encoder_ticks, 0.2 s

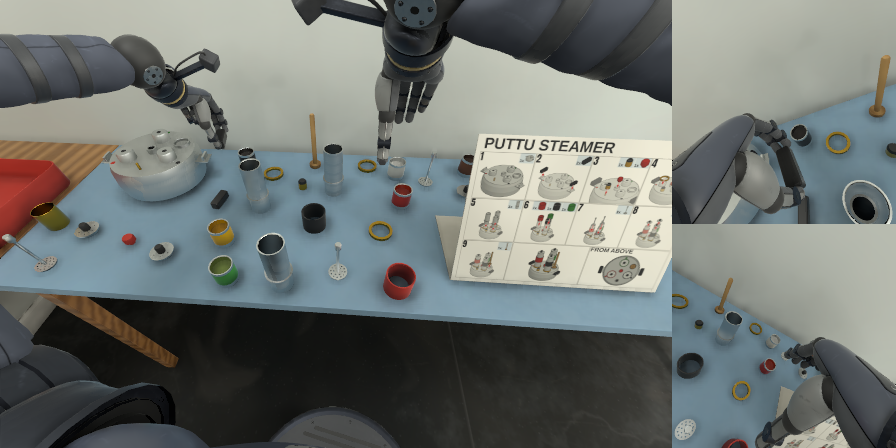R joints 111 13 -82 98 -105 96 -98, 508 36 308, 0 0 -100, 100 0 0, 96, tips 15 -12 123, 21 106 124, 4 106 125, -13 107 122, -28 104 102. L joints -46 121 36 88 90 -45 53, 621 431 183, 6 -17 -98, -92 -39 1, 52, tips 15 -12 125, 24 -78 126, 7 -78 125, -10 -43 56, -22 -42 51. Torso joints 621. Base. Head 14 49. Camera 126 20 529, 64 16 -75, 25 -97 0
3315,2201,1120,3158,858,3146,934,96,15,-12,123,21,106,124,4,106,125,-13,107,122,-28,104,102,1526,3420,2457,3050,3072,1541,2655,52,15,-12,125,24,-78,126,7,-78,125,-10,-43,56,-22,-42,51,621,0,0,2048,2211,2604

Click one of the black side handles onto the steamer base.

3315,2201,1120,3157,859,3146,933,96,15,-12,123,21,106,124,4,106,125,-13,107,122,-28,104,102,1438,3416,2502,2903,3200,1579,2423,37,18,-49,116,22,-60,122,6,-59,120,-10,-43,56,-21,-42,51,621,0,0,2048,2211,2604
